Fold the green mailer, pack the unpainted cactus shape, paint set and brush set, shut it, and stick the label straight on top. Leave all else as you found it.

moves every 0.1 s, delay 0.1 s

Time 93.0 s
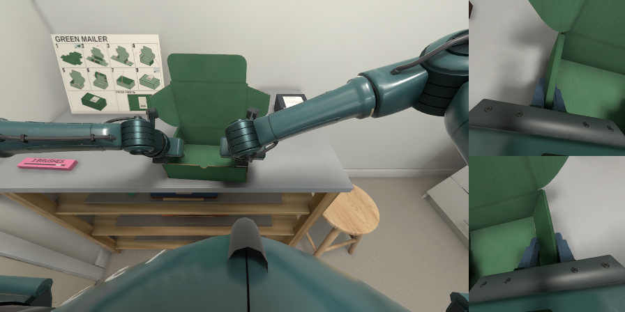C546 R510602346505581559600500491034e575525308 L456605352504582557600500493010e387540293 E503547

R508502502499502498490
R508503503499502498490
R506503503500501499490
R505502502500501499491
hold
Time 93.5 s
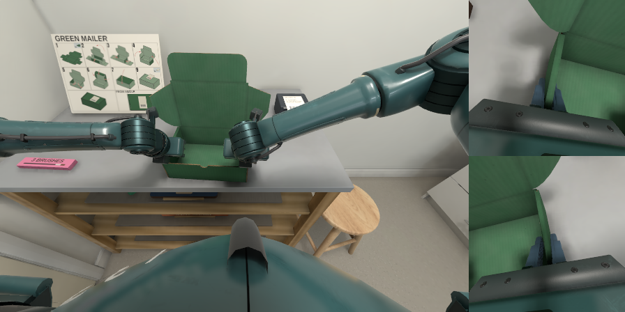C546 R512603346506581559600500491015e576524308 L456605352504582557600500493010e387540293 E503547

R503501502
hold
hold
hold
hold
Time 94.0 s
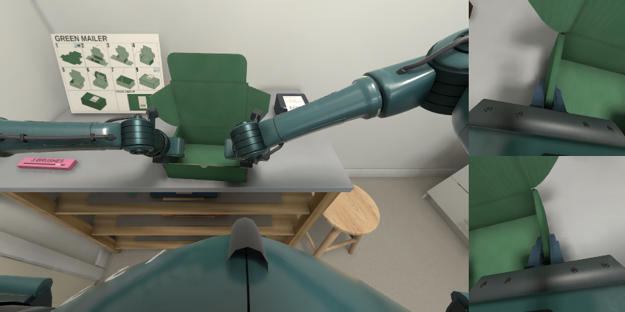C546 R512603346505581559600500491012e576524308 L456605352504582557600500493010e387540293 E503547

hold
hold
R502501502
R501506503
R501511503
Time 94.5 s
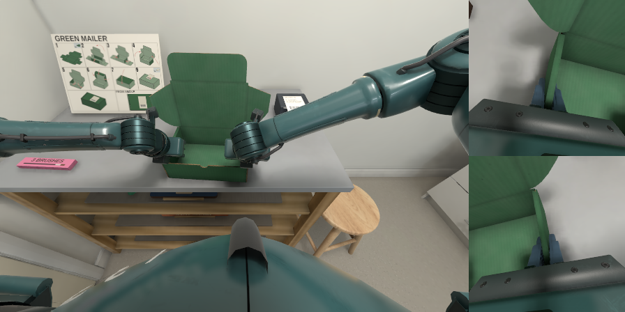C546 R513603346506581558600500491010e576524308 L456605352504582557600500493010e387540293 E503547

R501517503
R501520502
R501523502
R501525502
R501525503
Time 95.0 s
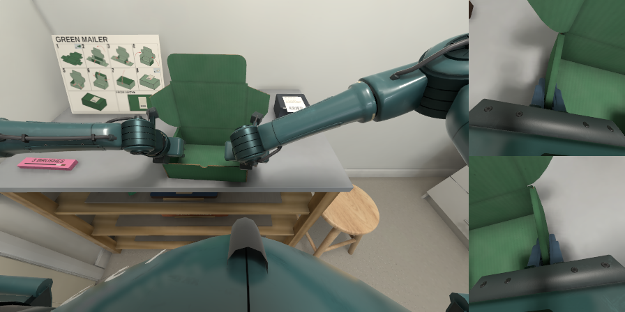C546 R512606346506581558600500490011e576526309 L456605352504582557600500493010e387540294 E503547

R501524503
R501524503
hold
hold
R500509504503500498503
